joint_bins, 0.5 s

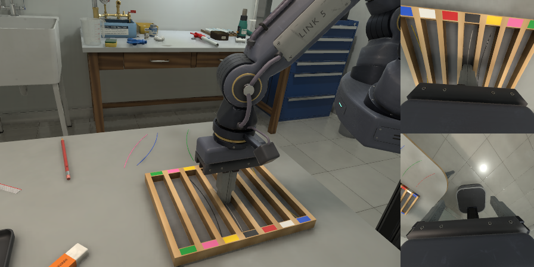R joints -27 38 15 81 -25 77 50, 444 31 1078, 0 0 -100, 0 -100 0, 110. L joints 43 40 1 89 -25 39 -74, 403 512 816, 0 0 -100, 76 64 0, 0. Torso joints 539. Camera 336 927 1162, 25 -85 -47, -94 -32 8

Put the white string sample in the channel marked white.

128 127 128 129 128 128 128 255 125 106 130 141 130 138 128 2 128
